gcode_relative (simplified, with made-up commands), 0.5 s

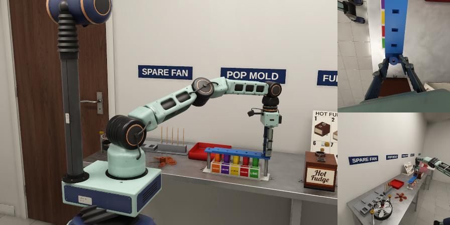R 568 -434 133, 1 0 -100, 95 30 1, 39. Base. Camera -976 -534 615, 92 34 -20, 35 -94 0

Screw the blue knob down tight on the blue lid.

G91 G1 X0.3 Y-0.3 Z0.2 A0.0 B0.0 C-0.4 S23.3
